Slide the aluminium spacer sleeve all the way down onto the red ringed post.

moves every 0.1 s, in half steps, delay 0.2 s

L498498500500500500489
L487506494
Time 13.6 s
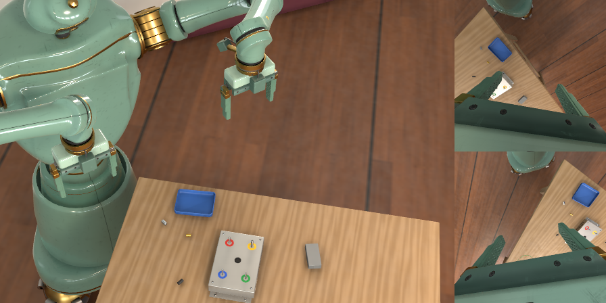C549 R420811498500600500587500550110e348767492 L511806551500600500587500549110e521773619

R498498502 L469520485498498498482
R498498502 L449536474495496495500
L431548465493494493488
L422556461491494493500
L420560459491492493489
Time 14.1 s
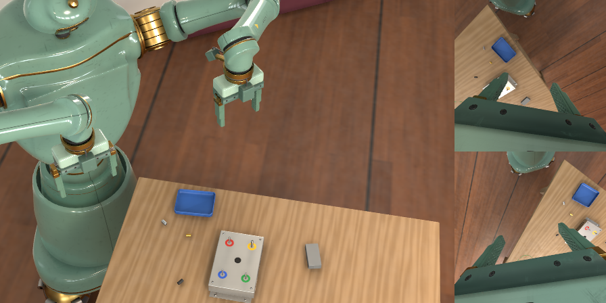C549 R420811498500600500587500550110e348767492 L503812547503600498586499551076e521773617

L422560459489492496500
L422562459489494496489
L424564462489494494500
L424568462489494494488
L426570462489492496500
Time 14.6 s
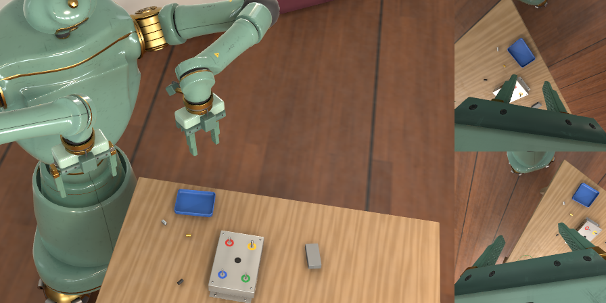C549 R420811498500600500587500550110e348767492 L483828536509599490582498557053e519774602

L429572464491492495489
L433576467491494495500
L436580469489494496500e464536423
L445572473489496496500e466540433
L458560479491496497500e473534450
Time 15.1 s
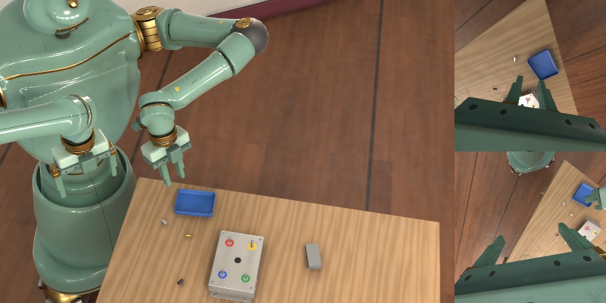C549 R420811498500600500587500550110e348767492 L464848526515597483578498562030e511778582

L473540486e482528469
L487522494e489514484
L495508497e495508493
hold
hold
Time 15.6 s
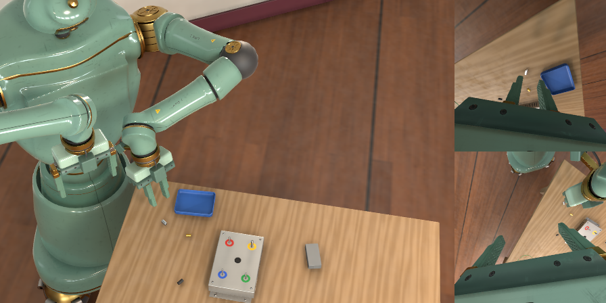C549 R420811498500600500587500550110e348767492 L456860522518596479576500565030e505785570

L500500502
hold
L501508494500498498500
L503518479500494498500
L503534473500490500500
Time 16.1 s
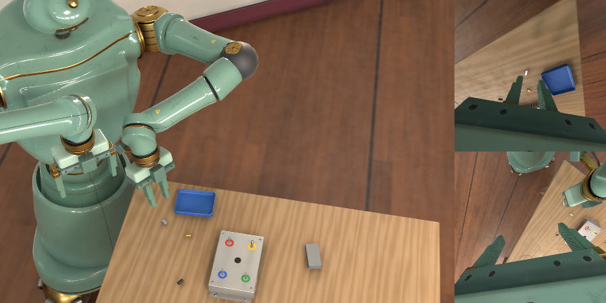C549 R420811498500600500587500550110e348767492 L456860522518596479576500565030e505786570

L506546475498492500500
L504546485498494500500
L501530494
L500514498
L500506500
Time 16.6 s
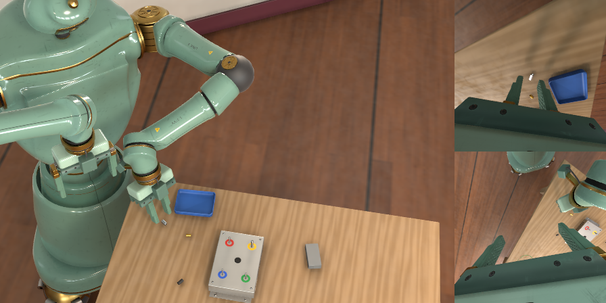C549 R420811498500600500587500550110e348767492 L457870516519596480572500570030e503793565

L500502502
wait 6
L498498500
hold
hold
L500498502
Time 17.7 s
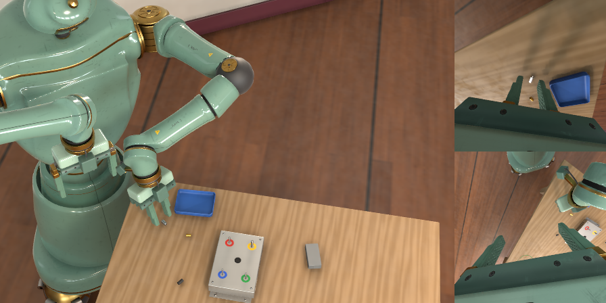C549 R420811498500600500587500550110e348767492 L457871516519596480572500570030e502794565

L500502502
L500506502
L500510502
L500510502
L500510502
hold
L500504500
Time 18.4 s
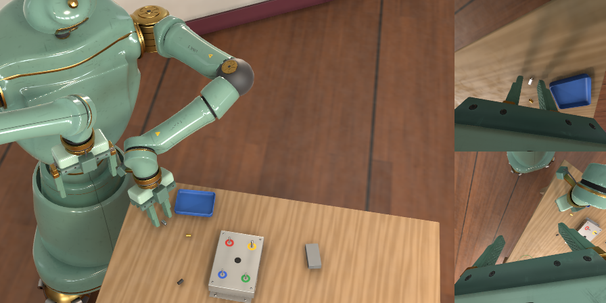C549 R420811498500600500587500550110e348767492 L457873516519596480572500570030e503795565

L498504500
L498504502
L500504502
L500504500
L500498500
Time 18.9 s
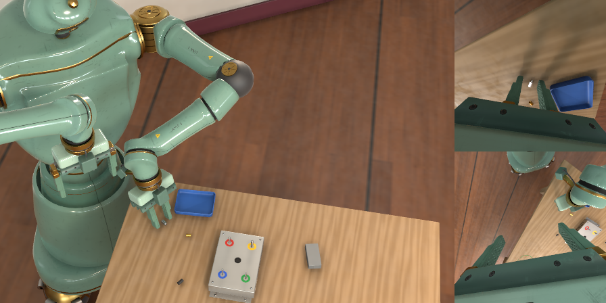C549 R420811498500600500587500550110e348767492 L457875516519596480572500570030e502796565

hold
hold
hold
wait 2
L500500500500500500486
L500500500500500500482
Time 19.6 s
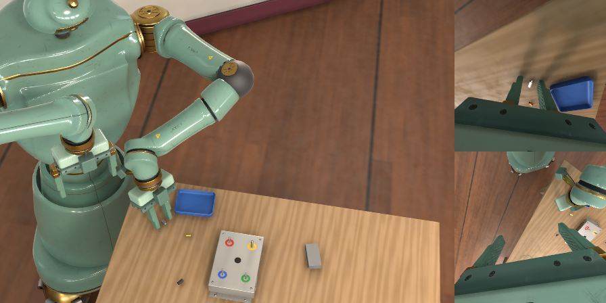C549 R420811498500600500587500550110e348767492 L458875516519596480572500570030e503797565

L500498500
L500498500500500500488
hold
hold
hold
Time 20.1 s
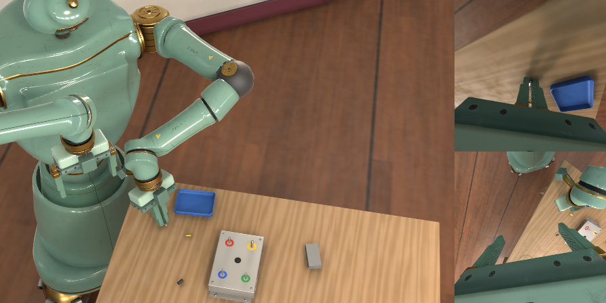C549 R420811498500600500587500550110e348767492 L458875516519596480572500570007e503797565

L500486500
L504470499498498502500
L511452494491488508500
L518444489482476515500
L524448486476468524500
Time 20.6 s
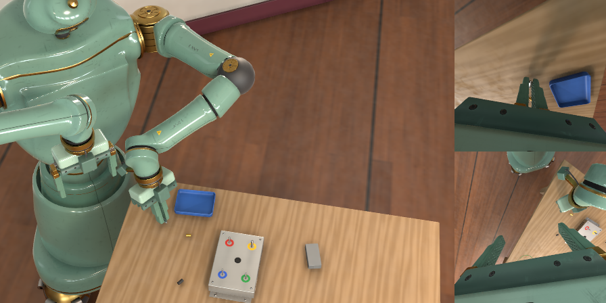C549 R420811498500600500587500550110e348767492 L458871516518596479571502571007e503795566

L529458483471462531500
L531466480470460536500
L531472480472460537500
L529478483474460539500
L531480482477462543500
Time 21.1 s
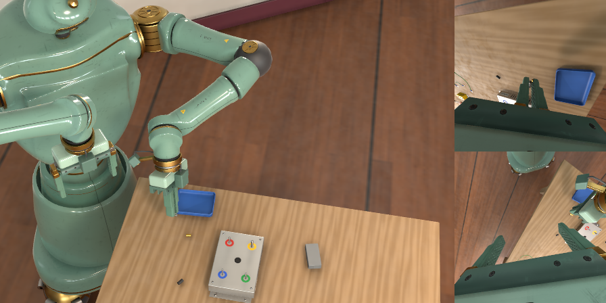C549 R420811498500600500587500550110e348767492 L466859511503592460540535585007e514793579

L531482480477464545500
L531484480480466546500
L531486482482466548500
L536488484482468550500
L536490484485470551500
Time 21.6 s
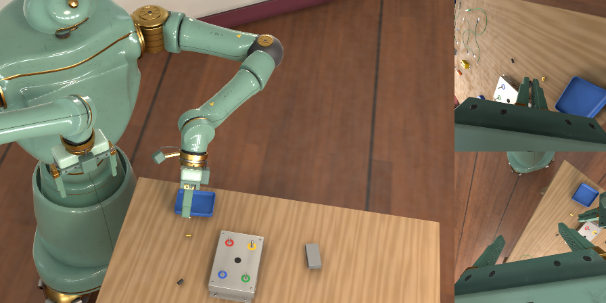C549 R420811498500600500587500550110e348767492 L474854506485579441491558581007e523802595

L536490484487472553500
L536492484487474555500
L538492483489476557500
L538496483491478556500
L538498483494480558500
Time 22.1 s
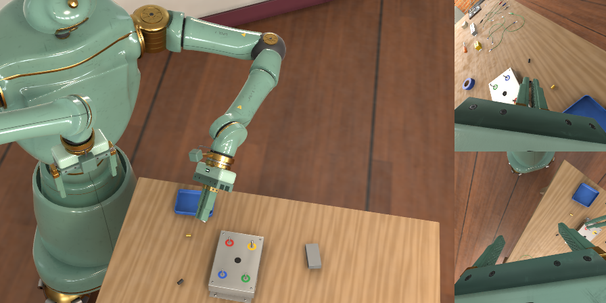C549 R420811498500600500587500550110e348767492 L484852502468560426443550565007e526811608

L542500483494482558500
L544502482496486558500
L538508483497490551500
L528510487499494541500
L519510491499496527500
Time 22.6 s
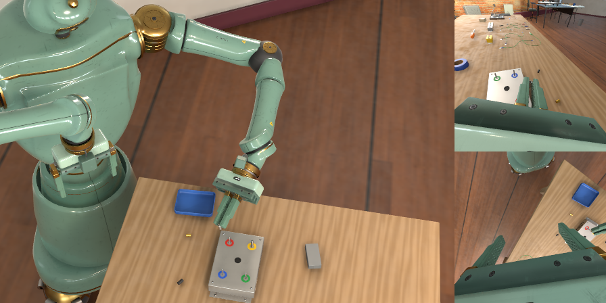C549 R420811498500600500587500550110e348767492 L494852497455536418416514553007e525822613

L513512496498498513500
L506514497
L502514500500500502500
L498510500
L498506500e496510501
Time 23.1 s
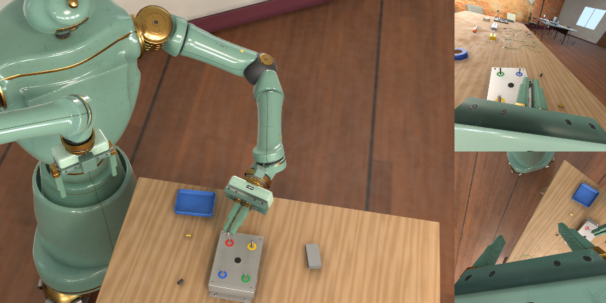C549 R420811498500600500587500550110e348767492 L499856495452527417414500550007e521832612

Le496508501
hold
hold
hold
hold
L500502502
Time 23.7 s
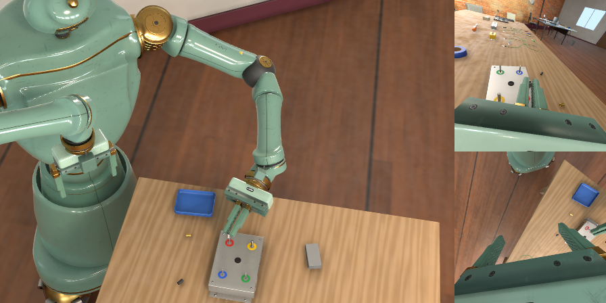C549 R420811498500600500587500550110e348767492 L499857495451527417414500550007e521834612

L501504506
L501508508
L501508506
L500506502
L500504500
hold
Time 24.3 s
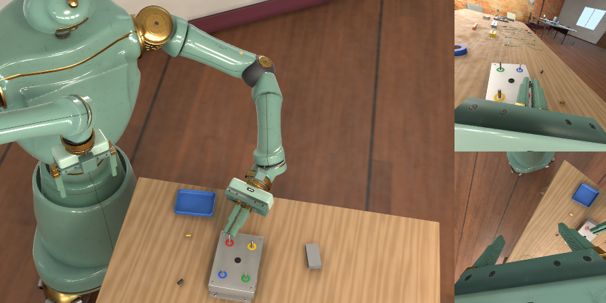C549 R420811498500600500587500550110e348767492 L499859496451527417414500550007e520835613

L500504500
hold
L500506502
L500508502502500500507
L498510502
L500500500500500500500
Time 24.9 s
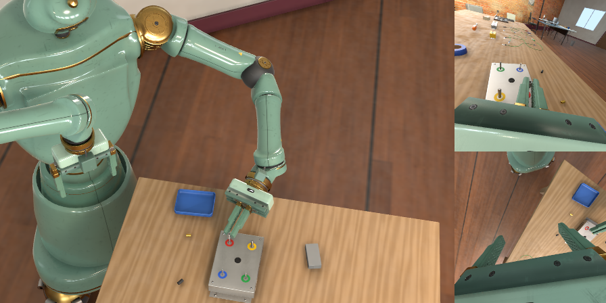C549 R420811498500600500587500550110e348767492 L499859496451527417414500551007e520835613

hold
L500498502502500500500
L498498502
hold
hold
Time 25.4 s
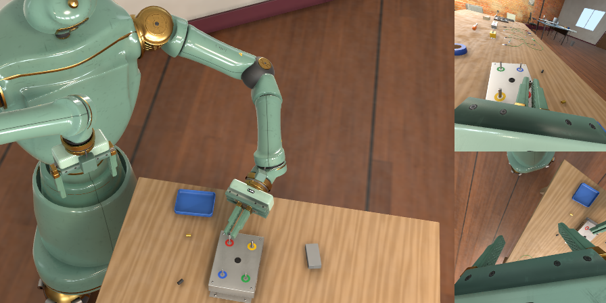C549 R420811498500600500587500550110e348767492 L499859496451527417414500551007e520835613

hold
L500498502
L501496504
L501498504
hold
L498502500
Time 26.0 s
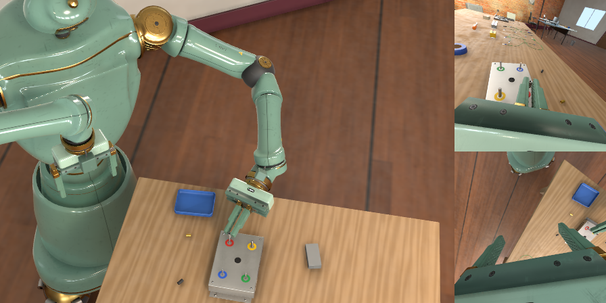C549 R420811498500600500587500550110e348767492 L499859496451527417414500550007e520835613

L498504500
hold
L500502502
L498504502
L498506502
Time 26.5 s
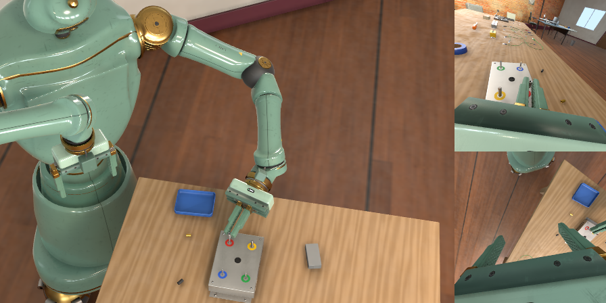C549 R420811498500600500587500550110e348767492 L499860496451527417414500550007e520835613

L498508502
L498508502
L498508500
L498510500
L498510502
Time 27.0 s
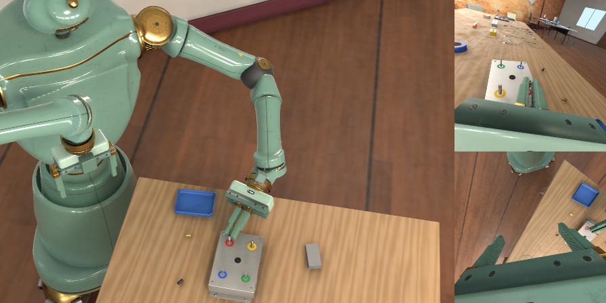C549 R420811498500600500587500550110e348767492 L499862496452527417413500550007e520836613

L498510502
L498510502
L498508502
L498506500
L498506500
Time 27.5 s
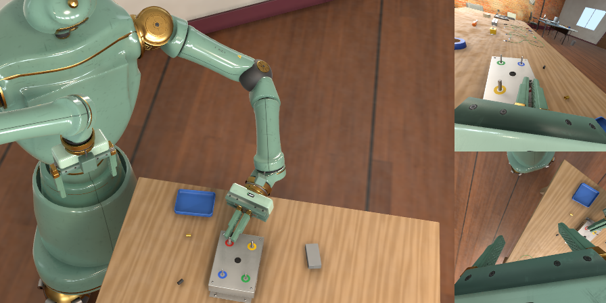C549 R420811498500600500587500550110e348767492 L499864496452527417414500550007e519838613

L498504502e496508501
L498502502e494510501
Le496508501
hold
hold
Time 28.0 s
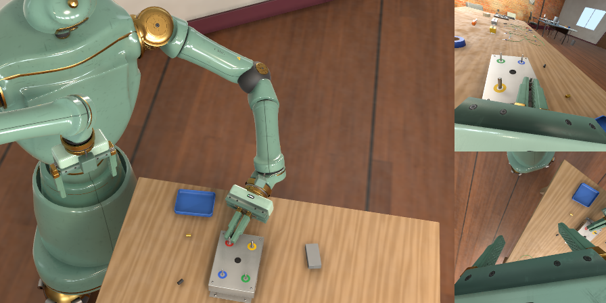C549 R420811498500600500587500550110e348767492 L499866496452527417414500550007e518840613

hold
L498500500502500500523
hold
L498500502
hold
L501496504
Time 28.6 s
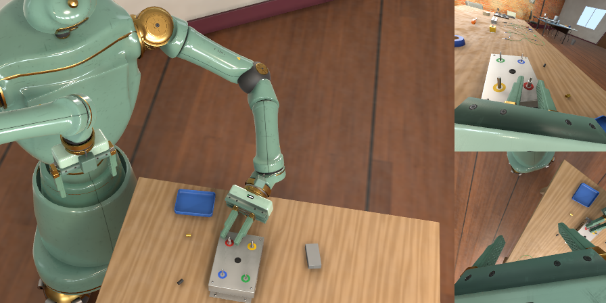C549 R420811498500600500587500550110e348767492 L499866496452528417414500550030e518840613

L506490509
L511480518
L517466529
L521452539
L526438542
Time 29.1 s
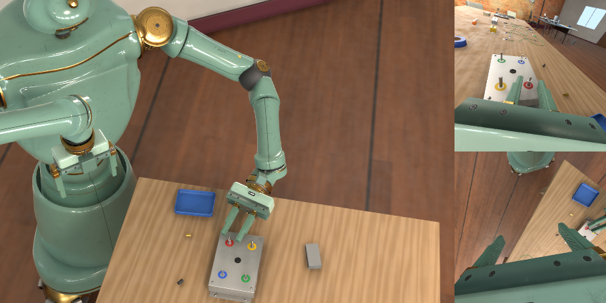C549 R420811498500600500587500550110e348767492 L501863499452528417414500550030e519837617

L523436541
L518444531
L510460521
L504478510
hold
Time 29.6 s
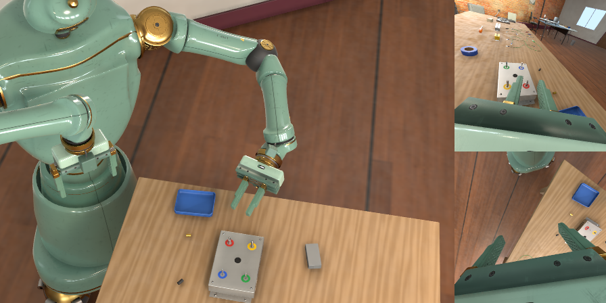C549 R420811498500600500587500550110e348767492 L506850508452528417413500550030e523830625

L500498500
hold
hold
hold
hold
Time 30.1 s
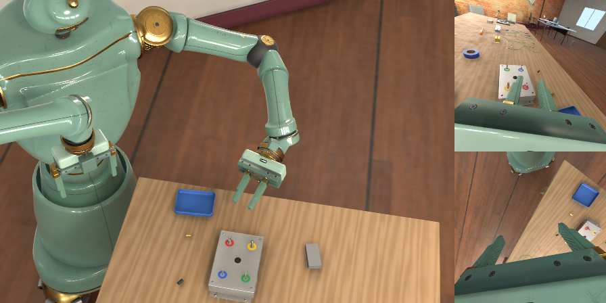C549 R420811498500600500587500550110e348767492 L507847509452528417414500550030e523828626

hold
hold
hold
hold
hold
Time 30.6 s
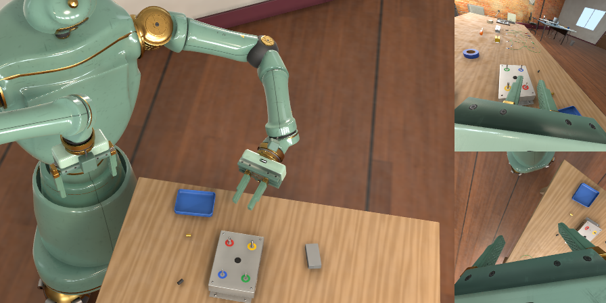C549 R420811498500600500587500550110e348767492 L507847509452528417414500550030e523828626

hold
hold
hold
hold
hold
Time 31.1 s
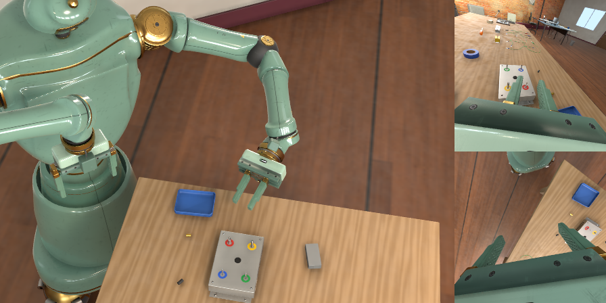C549 R420811498500600500587500550110e348767492 L507847509452528417414500550030e523828626

done
